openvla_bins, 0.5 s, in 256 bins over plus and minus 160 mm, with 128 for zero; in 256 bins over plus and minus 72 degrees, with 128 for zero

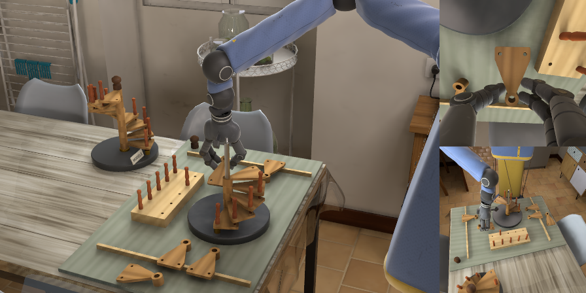R 11 50 1859, 3 74 67, -96 -17 23, 25, tips 0 -24 176, 15 24 178, -15 22 177. Base. Camera 1735, -3 -89 -46

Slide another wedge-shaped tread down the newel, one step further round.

126 100 79 123 73 97 19 128 132 128 128 125 128 128 125 127 128 128 128
